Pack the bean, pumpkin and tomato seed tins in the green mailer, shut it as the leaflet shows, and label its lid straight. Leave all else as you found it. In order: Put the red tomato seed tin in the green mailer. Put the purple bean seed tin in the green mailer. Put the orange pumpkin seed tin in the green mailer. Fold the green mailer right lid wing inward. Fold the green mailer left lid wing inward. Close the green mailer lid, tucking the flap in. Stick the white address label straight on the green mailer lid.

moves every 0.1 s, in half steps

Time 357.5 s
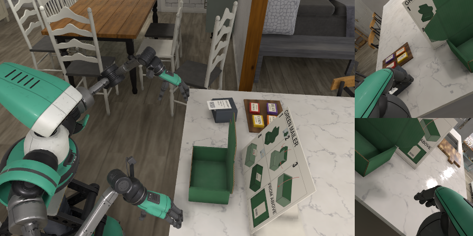C539 R486711385500600500600500500096t515488623i521606624m504606625r487607622l472604602e410708335 L494688521500600500400500500096t515512623i521394624m504394625r487393622l472396602e420687570

hold
R498496500 L498494500
R498486500e496484499 L498486500e503498495
R498472500e492470500 L498474500e505490493
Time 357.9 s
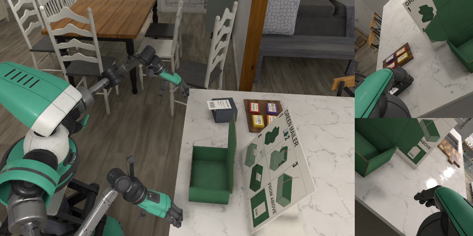C539 R486709385500600500600500500096t515488623i521606624m504606625r487607622l472604602e410707336 L494686521499600500400499500096t515512623i521394624m504394625r487393622l472396602e420687570

R498460500500500498500e488456500 L496462501500500498500e500478492
R496456501e488450500 L496454499e498466490
R498448500e493446504 L496446501e502462487
R500440500e497446505 L498442500e505458485
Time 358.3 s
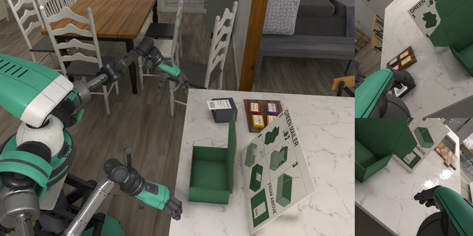C539 R485698385501600500600499500096t515488623i521606624m504606625r487607622l472604602e408697336 L493675521500600500400500500096t515512623i521394624m504394625r487393622l472396602e420681568

R500448500e495450505 L502450500e502460487
R500454500e493452504 L502456500e498460490
R500456500e490452502 L500456500e496460493
R500456500e493452504 L498454500e496458493
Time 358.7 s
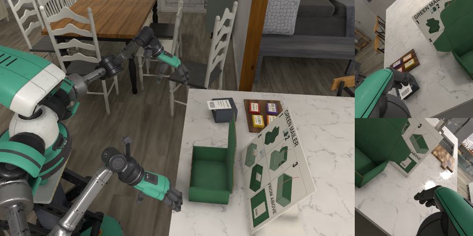C539 R485688385500600500600500500096t515488623i521606624m504606625r487607622l472604602e407686337 L494665521500600500400500500096t515512623i521394624m504394625r487393622l472396602e420672565

R500456500e493452504 L500456500e496458493
R500454502e492450502 L502456500e496458493
R500458502e492452502 L500458500e496460493
R500460500e492454502 L500458500e498462492
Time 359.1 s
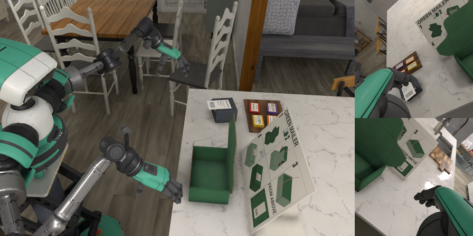C539 R485679385500600500600500500096t515488623i521606624m504606625r487607622l472604602e406676338 L494656521500600500400500500096t515512623i521394624m504394625r487393622l472396602e420663564

R500456500e494452501 L500456500e498460492
R500460500e496456503 L500462500e498464492
R500460500e495458503 L502462500e498464492
R500456500e494452501 L502456500e498458492
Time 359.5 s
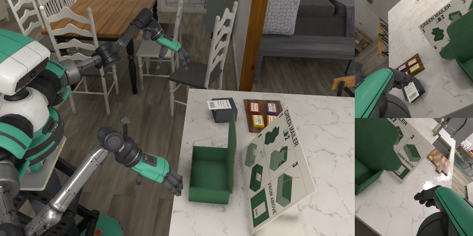C539 R485671385500600500600500500096t515488623i521606624m504606625r487607622l472604602e405666338 L494648521500600500400500500096t515512623i521394624m504394625r487393622l472396602e419655562

R500456500e496450501 L500456500e500460492
R500464500e496458501 L500464500e501466494
R500466500e496462503 L500466500e501470494
R502462500e496456503 L502462500e502466491
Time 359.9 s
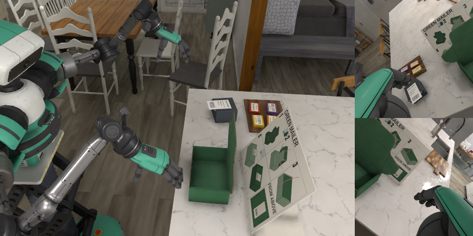C539 R485663385500600500600500500096t515488623i521606624m504606625r487607622l472604602e404657339 L494640521500600500400500500096t515512623i521394624m504394625r487393622l472396602e419648561

R502460500e494450501 L502460500e502464491
R500468500e492452500 L500468500500500502500e499468494
R500478500e494466499 L500480500e503480495
Re498484498 L500490500e503496493
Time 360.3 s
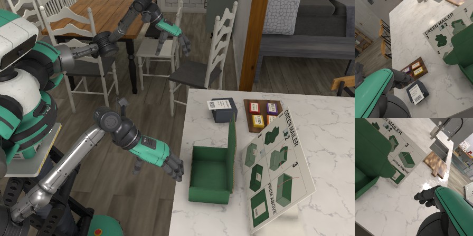C539 R486657385500600500600500500096t515488623i521606624m504606625r487607622l472604602e403648338 L494634521499600500400499500096t515512623i521394624m504394625r487393622l472396602e420641559

R500500500500500502500 Le507508493
hold
hold
hold
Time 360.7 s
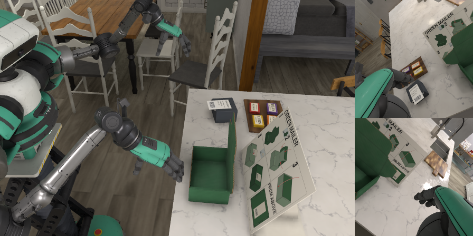C539 R486657385500600500600500500096t515488623i521606624m504606625r487607622l472604602e403648339 L495634521499600500400499500096t515512623i521394624m504394625r487393622l472396602e420643558

hold
R498498502
R499500506504500499500
R501502516512500500500
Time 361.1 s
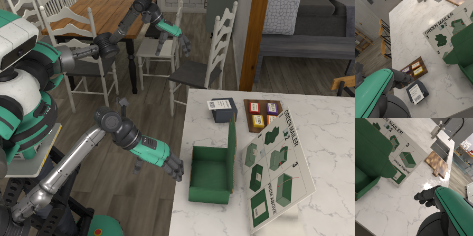C539 R486657386500600502600500500096t515488623i521606624m504606625r487607622l472604602e403648339 L494634521499600500400499500096t515512623i521394624m504394625r487393622l472396602e420643558

R503502526522500498500
R502502538530500498500
R499500547539502500500
R499494555547502501500
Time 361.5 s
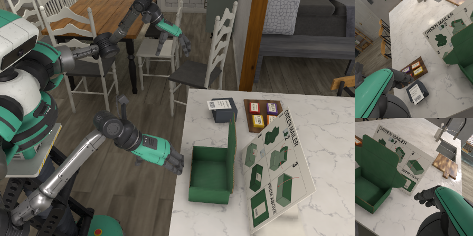C539 R486657395501597525600500499096t515488623i521606624m504606625r487607622l472604602e402651338 L494634521499600500400499500096t515512623i521394624m504394625r487393622l472396602e420643558

R498488562558504503500
R497480566566506505500e482516493
R495468564575510507500e480512492
R494452562582512512500
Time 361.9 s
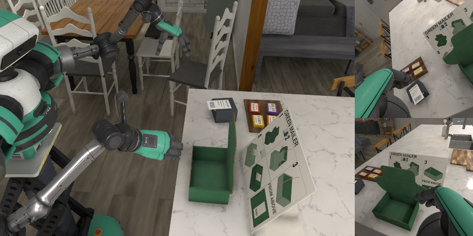C539 R486651410500574567600505494096t515488623i521606624m504606625r487607622l472604602e399654337 L495634521499600500400499500096t515512623i521394624m504394625r487393622l472396602e420642558

R493440555591514518500
R496426540598516523500
R500414518606518530500e470522492
R505406495613518534500e468520492
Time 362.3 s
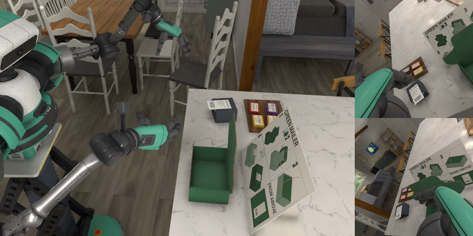C539 R485633419503512599596527493096t515488623i521606624m504606625r487607622l472604602e394659336 L494634521499600500400499500096t515512623i521394624m504394625r487393622l472396602e420643558

R514402467618520539500e468518492
R522408436623520545500e466518493
R530420406626520548500 L500500500
R537440378631522551500
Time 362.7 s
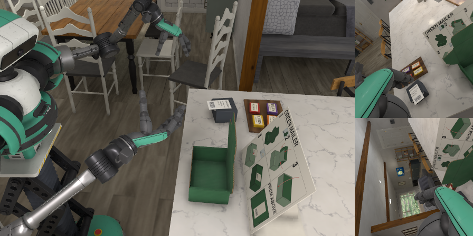C539 R491612403526436572583553516096t515488623i521606624m504606625r487607622l472604602e387662334 L494634521499600500400499500096t515512623i521394624m504394625r487393622l472396602e420642558

R534466375629516554500
R520492406624498557500
R507514444620484557500
R503534465616480560500
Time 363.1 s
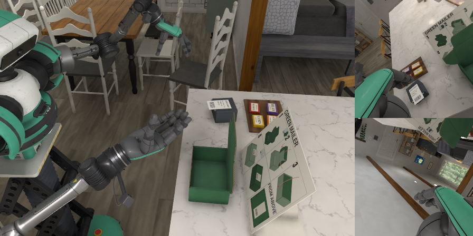C539 R496611383559419504560547565096t515488623i521606624m504606625r487607622l472604602e381664333 L495634521499600500400499500096t515512623i521394624m504394625r487393622l472396602e420643558

R503552475613480563500e481506498
R503570485611480565500e482510500
R498588498608482568500e482508500
R490596510602486569500
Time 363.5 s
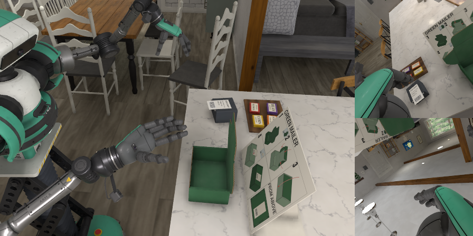C539 R497629379589470466537505593096t515488623i521606624m504606625r487607622l472604602e377665333 L495634521499600500400499500096t515512623i521394624m504394625r487393622l472396602e420642558

R480606524596488572500
R470606535592492573500
R469592517583500569500
R481566475570514561500
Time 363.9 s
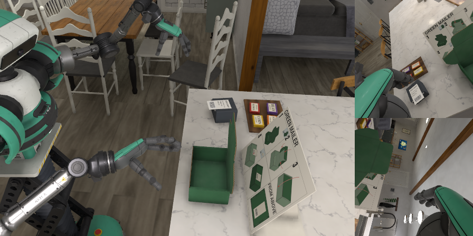C539 R491653383588537470543466583096t515488623i521606624m504606625r487607622l472604602e373665332 L494634521499600500400499500096t515512623i521394624m504394625r487393622l472396602e420643558

R489544445558522556500
R486530442553522551500
R480524453552520547500
R477516466548516543500e495484495
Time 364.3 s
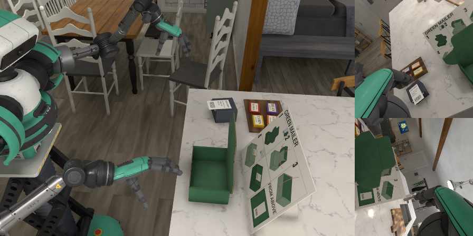C539 R487661373563575479569458559096t515488623i521606624m504606625r487607622l472604602e371662331 L495634521499600500400499500096t515512623i521394624m504394625r487393622l472396602e420642558

R475510477542514538500e495482495
R473504485538512535500e493482493
R473502489535510530500e493484495
R474498493530508527500e493488495
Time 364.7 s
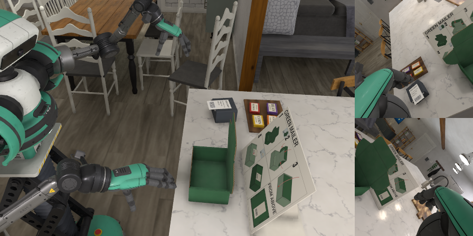C539 R482662371545589495581462544096t515488623i521606624m504606625r487607622l472604602e369659330 L494634521499600500400499500096t515512623i521394624m504394625r487393622l472396602e420643558

R477496497525506523500e497490496
R482494500520506520500e502490498
R485496499515504515500e495492497
R490494500512502510500
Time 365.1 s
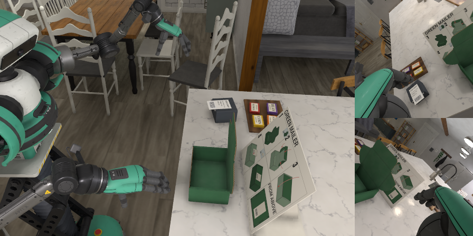C539 R477661371531595509589468534096t515488623i521606624m504606625r487607622l472604602e369657329 L495634521499600500400499500096t515512623i521394624m504394625r487393622l472396602e420642558

R492498502
R496498501502500502500
hold
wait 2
B500501499
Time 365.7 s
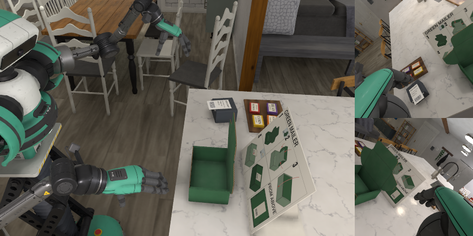C539 R476661371529595511589469533096t515488623i521606624m504606625r487607622l472604602e368657329 L494634521499600500400499500096t515512623i521394624m504394625r487393622l472396602e420643558

B500505493
B501511484
B501519474
B501526465
